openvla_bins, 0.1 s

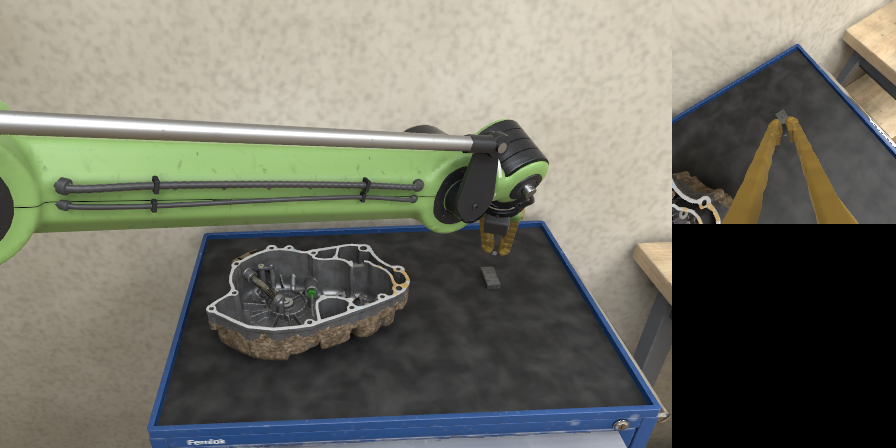R 258 32 899, 21 42 88, 94 17 -30, 6. Camera 630, -2 -84 -55

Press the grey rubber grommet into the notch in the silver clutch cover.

118 126 126 128 140 136 0
